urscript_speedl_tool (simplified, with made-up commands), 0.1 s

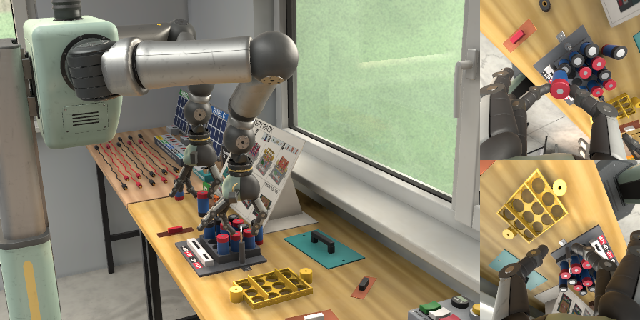R -19 610 1398, 0 100 1, -99 0 15, 38, tips 0 -29 145, 23 103 129, 0 27 147, -23 102 129. L -130 589 1612, 0 100 1, 95 1 -32, 26, tips 0 23 145, 23 -79 145, 0 -21 146, -23 -84 143. Base. Camera 754, -1 29 96, 100 4 0

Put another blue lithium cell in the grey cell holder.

right: speedl(in_tool([0.000, 0.000, 0.000, 0.00, 0.00, 0.00]), a=5)
right: rq_move(179)
right: set_thumb([0.000, 0.000, 0.000])
right: set_index([0.000, 0.000, 0.000])
right: set_middle([0.000, 0.000, 0.000])
right: set_ring([0.000, 0.000, 0.000])
left: speedl(in_tool([-0.059, 0.090, 0.083, 0.01, -0.03, 0.17]), a=5)
left: rq_move(232)
left: set_thumb([0.000, 0.000, 0.000])
left: set_index([0.000, 0.000, 0.000])
left: set_middle([0.000, 0.000, 0.000])
left: set_ring([0.000, 0.000, 0.000])
set_base([0.000, 0.000, 0.00])
